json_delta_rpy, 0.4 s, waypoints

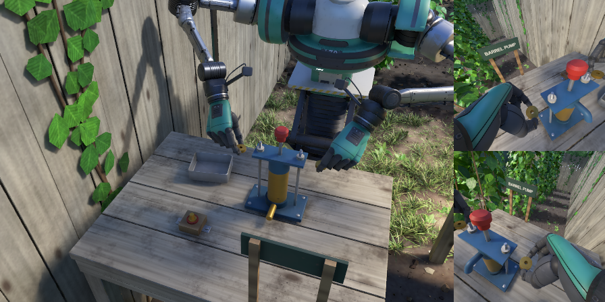R 500 -173 189, -6 41 -91, 99 15 0, 13, tips 15 27 124, 15 65 125, 6 45 63, -10 42 56, -22 42 51. L 498 57 190, -7 -42 -90, -99 14 2, 14, tips 15 -27 124, 16 -66 125, 6 -45 62, -10 -42 56, -22 -42 51. Base. Camera 1279 115 833, -72 -30 -62, -36 93 -3

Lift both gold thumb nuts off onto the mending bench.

{"right": {"position": {"x": 2.8, "y": -4.2, "z": -93.0}, "rotation": {"roll": -0.1, "pitch": -0.1, "yaw": -0.1}, "grip": 0.00, "thumb": {"thumb_x": 0.9, "thumb_y": 9.2, "thumb_z": -2.0}, "index": {"index_x": 1.0, "index_y": -7.9, "index_z": -2.4}, "middle": {"middle_x": 0.0, "middle_y": 0.0, "middle_z": -0.1}, "ring": {"ring_x": -0.1, "ring_y": 0.1, "ring_z": -0.1}, "little": {"little_x": 0.5, "little_y": -0.6, "little_z": 0.1}}, "left": {"position": {"x": -0.3, "y": 2.3, "z": -92.5}, "rotation": {"roll": 0.0, "pitch": -0.1, "yaw": 0.1}, "grip": 0.00, "thumb": {"thumb_x": 1.1, "thumb_y": -7.7, "thumb_z": -1.7}, "index": {"index_x": 1.0, "index_y": 7.7, "index_z": -1.9}, "middle": {"middle_x": 0.0, "middle_y": -0.1, "middle_z": -0.2}, "ring": {"ring_x": -1.0, "ring_y": -0.9, "ring_z": -0.9}, "little": {"little_x": 0.3, "little_y": -0.1, "little_z": -0.2}}, "base": {"forward": -0.1, "left": 0.0, "turn_left": 0.0}}
